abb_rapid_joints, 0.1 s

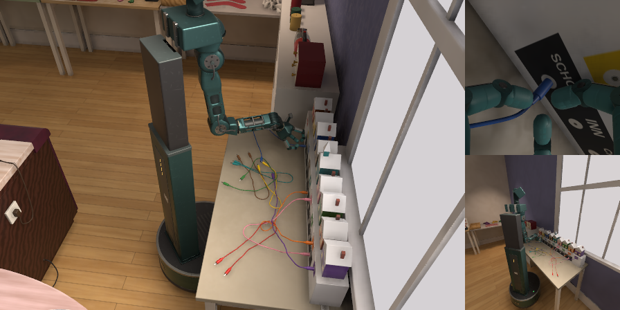R joints 14 0 92 27 -57 59, 530 -113 64, 62 -45 -64, -25 -89 38, 22, tips 0 -19 136, 16 9 136, -17 10 136. Torso joints 744. Base. Camera -496 -1215 1309, 37 64 -67, 88 -48 2
MoveAbsJ [14.2,0.0,91.5,26.7,-57.4,58.7], vmax, fine, tool0;
g_MoveTo 21.8;
Set_thumb [0.0,-19.3,136.5];
Set_index [16.0,9.3,136.4];
Set_middle [-17.1,9.9,135.8];
Set_torso [744.0];
Set_base [0.0,0.0,0.0];

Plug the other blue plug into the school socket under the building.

MoveAbsJ [10.2,-3.2,101.8,19.4,-62.8,71.0], vmax, fine, tool0;
g_MoveTo 21.0;
Set_thumb [0.0,-18.7,136.7];
Set_index [16.2,9.4,137.0];
Set_middle [-16.1,9.3,136.9];
Set_base [0.1,0.0,0.0];
